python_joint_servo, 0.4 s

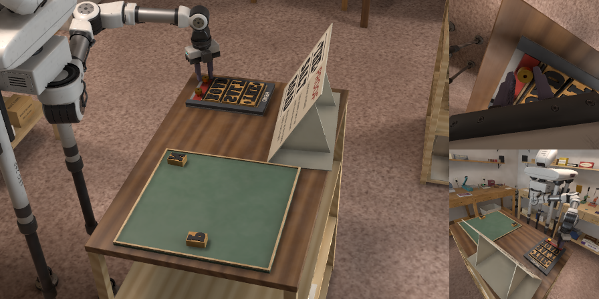R joints -107 107 94 94 74 84 -117, 516 462 48, 1 1 -100, 75 66 2, 31. Torso joints 611. Base. Camera 1181 -1363 1226, -25 75 -61, 96 28 -5
arm.servo_j([-1.867, 1.868, 1.642, 1.648, 1.286, 1.465, -2.044])
arm.gripper.move(0.031)
torso.move(0.611)
base.move(0.000, 0.000, 0.000)

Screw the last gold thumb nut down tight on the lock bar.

arm.servo_j([-1.868, 1.867, 1.641, 1.648, 1.287, 1.466, -2.036])
arm.gripper.move(0.017)
